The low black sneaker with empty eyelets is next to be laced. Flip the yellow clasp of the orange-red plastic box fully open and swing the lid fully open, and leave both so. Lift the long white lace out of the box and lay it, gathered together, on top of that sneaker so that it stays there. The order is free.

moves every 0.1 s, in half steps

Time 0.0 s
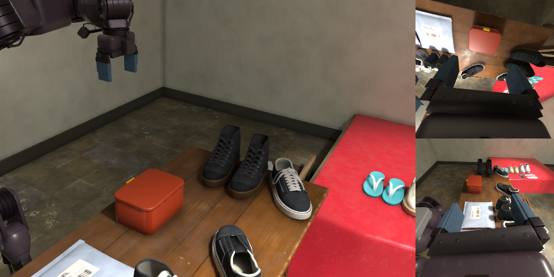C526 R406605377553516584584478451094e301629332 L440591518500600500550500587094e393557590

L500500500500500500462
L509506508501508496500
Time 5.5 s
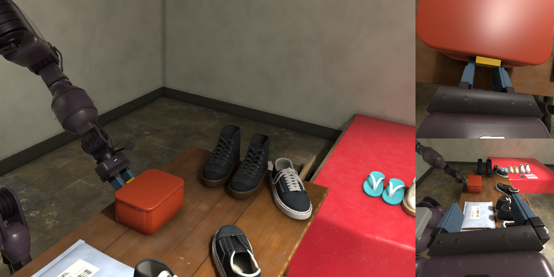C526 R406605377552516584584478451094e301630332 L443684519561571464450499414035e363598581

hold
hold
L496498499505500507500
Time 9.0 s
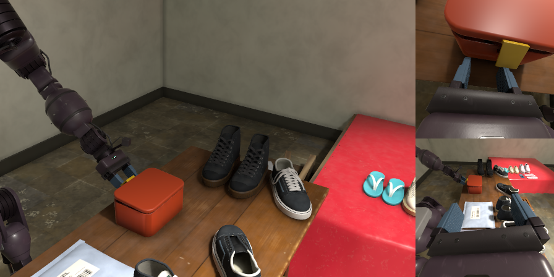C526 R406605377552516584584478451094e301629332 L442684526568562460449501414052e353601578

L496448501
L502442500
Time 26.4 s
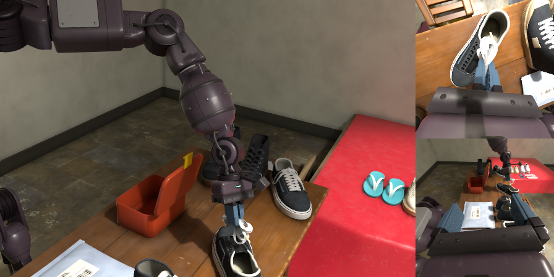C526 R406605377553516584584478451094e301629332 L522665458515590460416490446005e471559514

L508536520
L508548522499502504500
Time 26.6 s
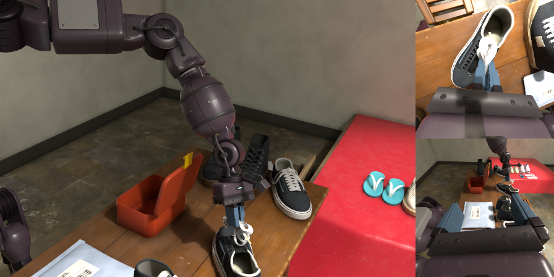C526 R406605377552516584584478451094e301629332 L523668460514590459416489447005e470563514

L507540516
L502534509
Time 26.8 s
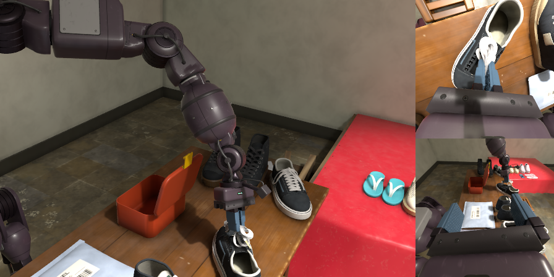C526 R406605377552516584584478451094e301629332 L524673461512590459416488447005e470568515

L499532504
L500532500
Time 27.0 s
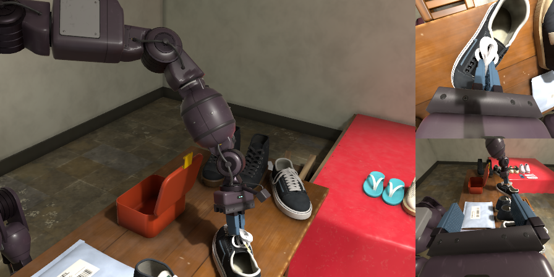C526 R406605377552516584584478451094e301629332 L524676462512590459416488448005e469571514

L500528500500500500540
L498518500500500500540
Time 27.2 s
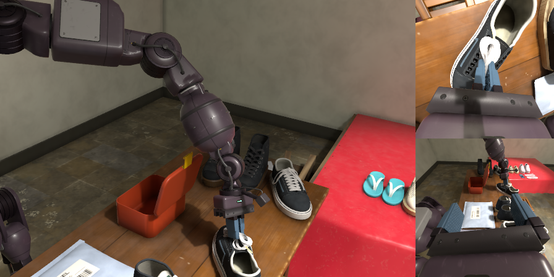C526 R406605377552516584584478451094e301629332 L524679462512590459416488448005e469574513

L500506502500500500540
L500500500500498500540
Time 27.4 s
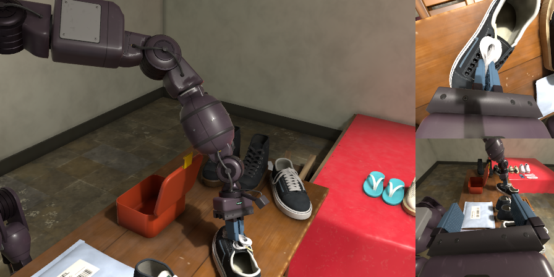C526 R406605377552516584584478451094e301629332 L524680462512590459416488448005e469575513

L500500500500498500540
L500500500500500500540
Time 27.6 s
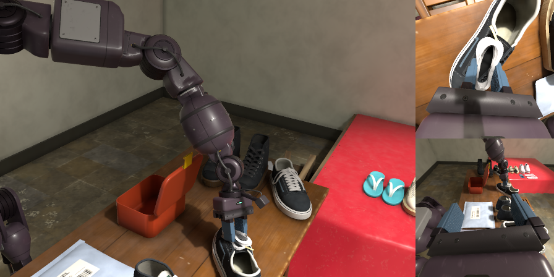C526 R406605377553516584584478451094e301629332 L524680462513590459416488447035e469575513

L500500500500500500540
L500500500500500500540
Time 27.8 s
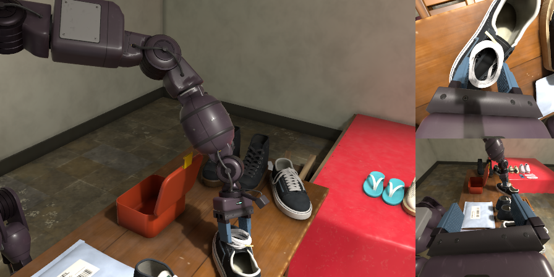C526 R406605377552516584584478451094e301629332 L524680462512590459416488447060e469575513

L500500500500500500534
hold
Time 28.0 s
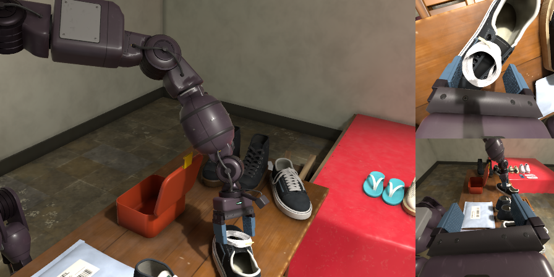C526 R406605377552516584584478451094e301629332 L524680462512590459416488447089e469575513

hold
hold
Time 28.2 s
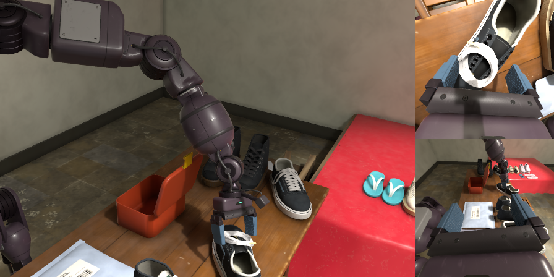C526 R406605377552516584584478451094e301629332 L524680462512590459416488447094e469575513

hold
hold
L500476502
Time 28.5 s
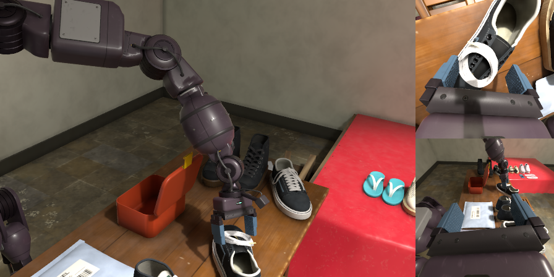C526 R406605377552516584584478451094e301629332 L524680462512590459416488447094e469575513

L500454502
L502438502500500498500
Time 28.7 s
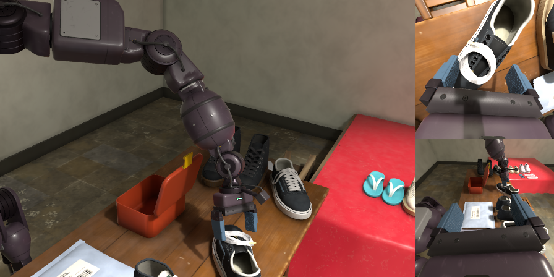C526 R406605377553516584584478451094e301629332 L524675462513590459416488447094e469571515

L498440502501502496500
L502430502498502489500
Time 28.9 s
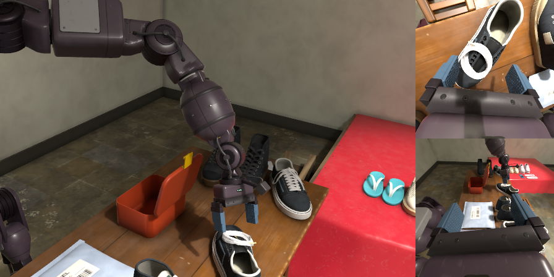C526 R406605377553516584584478451094e301629332 L524670462513590459416489447094e470565517

L504418501495500483500
L507410497494500476500
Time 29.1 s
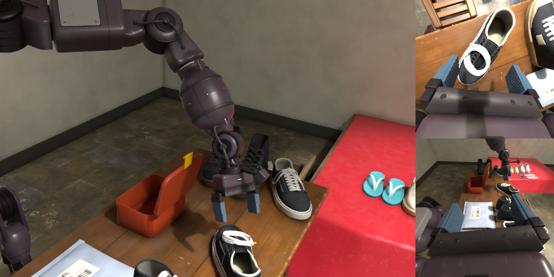C526 R406605377552515584584478451094e301629332 L524660463519588458415493447094e469557520

L505410495495500473500
L505424497497500475500
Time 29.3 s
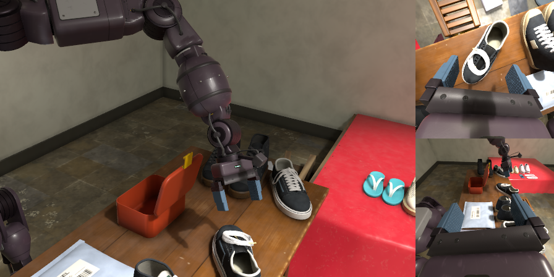C526 R406605377553515584584478451094e301629332 L525651462528585456415501448094e469548521

L503448496497500483500
L502472498498500489500
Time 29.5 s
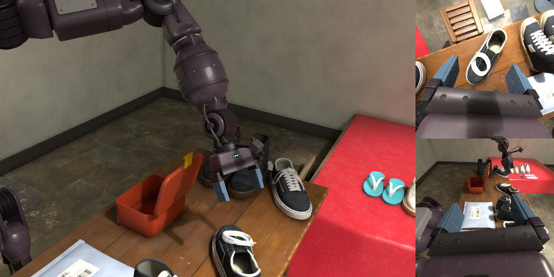C526 R406605377552515584584478451094e301629332 L525645462534582455415506447094e468541521

L502480498498500491500
L502474498498500491500
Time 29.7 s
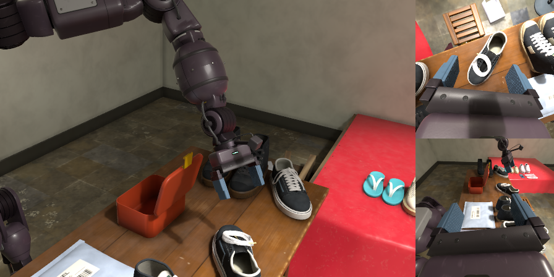C526 R406605377552516584584478451094e301630332 L525643462537581454415509447094e468538520

L500474498499500494500
L502476498499500494500
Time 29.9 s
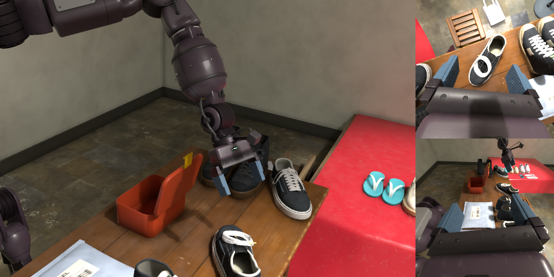C526 R406605377553516584584478451094e301629332 L525640462539580454416510447094e468535519

L502476498500500492500e496480501
L502474500498500491500
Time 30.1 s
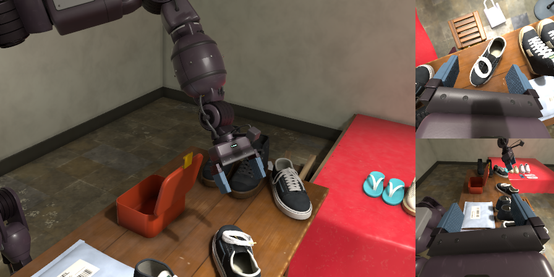C526 R406605377552516584584478451094e301629332 L525637461541578453416512447094e467533519

L502466500498500489500e490486520
L502456500499500485500e487482526
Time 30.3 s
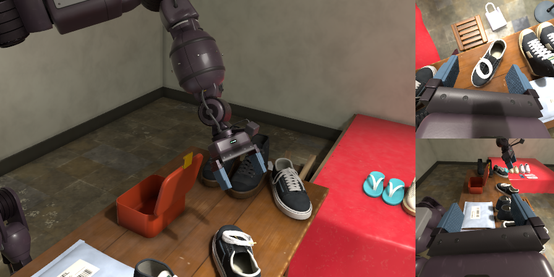C526 R406605377553516584584478451094e301629332 L526634461544576452416515447094e466532521

L504460499498500487500e487484524
L502480500499500494500
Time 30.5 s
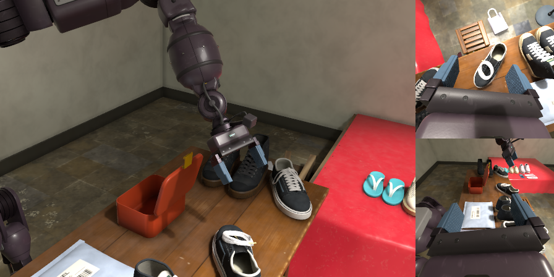C526 R406605377553516584584478451094e301630332 L526629461547574452417519447094e465530524

hold
L498502500
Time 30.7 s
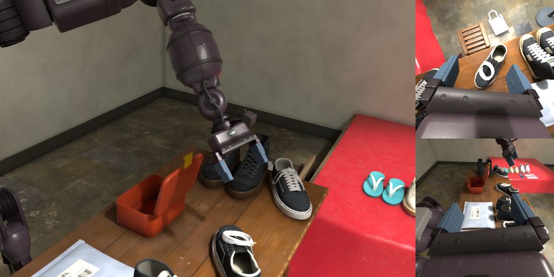C526 R406605377552516584584478451094e301630332 L526629461548573452418519447094e465530524

hold
hold
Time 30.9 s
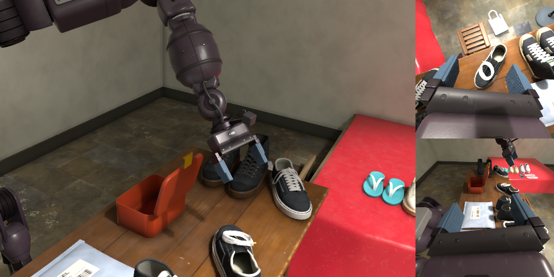C526 R406605377552516584584478451094e301630332 L526629461548573452418519447094e465530524

hold
hold
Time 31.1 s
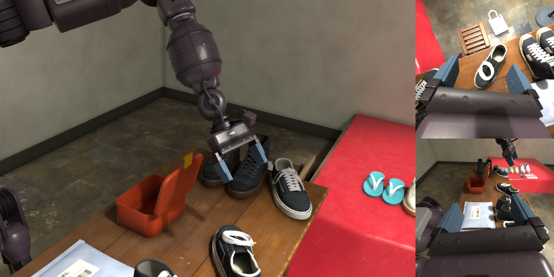C526 R406605377552516584584478451094e301630332 L526629461548573452418519447094e465530524

hold
hold
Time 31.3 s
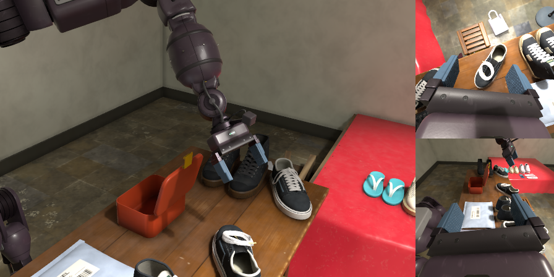C526 R406605377552516584584478451094e301630332 L526629461548573452418519447094e465530524

hold
hold
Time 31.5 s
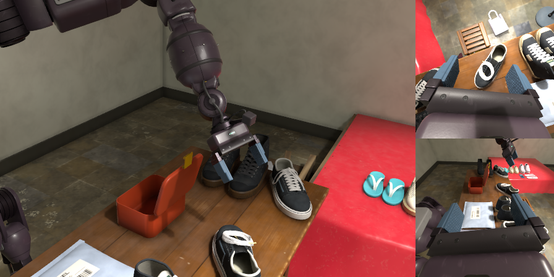C526 R406605377552516584584478451094e301630332 L526629461548573452418519447094e465530524

done
